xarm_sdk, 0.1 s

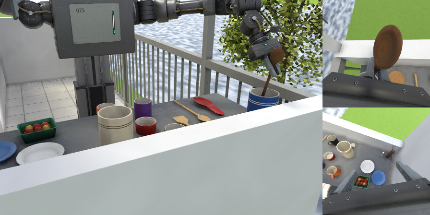R 382 -350 1330, 65 8 -76, 47 -83 31, 110. L 677 541 1111, 62 15 -77, -6 -97 -24, 10. Camera 1435 -229 1396, -85 35 -39, 38 92 0
right.set_servo_cartesian([382.1, -350.3, 1330.5, 157.5, -35.0, 42.8])
right.set_gripper_position(850)
left.set_servo_cartesian([677.4, 540.7, 1111.4, -162.4, -36.5, -14.3])
left.set_gripper_position(81)

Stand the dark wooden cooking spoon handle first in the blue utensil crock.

right.set_servo_cartesian([381.9, -350.5, 1330.4, 157.5, -35.0, 42.8])
left.set_servo_cartesian([670.6, 545.8, 1068.6, -162.8, -36.3, -14.0])
left.set_gripper_position(1)
